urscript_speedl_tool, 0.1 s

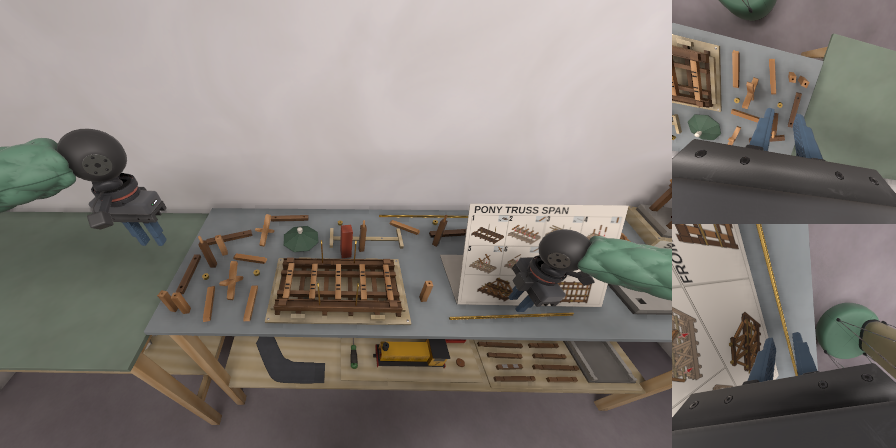R 483 632 370, 0 100 0, 3 0 -100, 25. L -415 433 411, 0 100 0, -100 0 2, 28. Base. Head 1 43. Camera 1594, 0 69 73, 100 0 0

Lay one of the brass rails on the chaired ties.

speedl(in_tool([0.000, -0.004, 0.037, 0.00, 0.00, 0.00]), a=5) # right
rq_move(197) # right
speedl(in_tool([-0.003, 0.001, 0.002, 0.00, 0.00, 0.00]), a=5) # left
rq_move(190) # left
set_base([0.000, 0.000, 0.00])
set_head([0.00, 0.00])
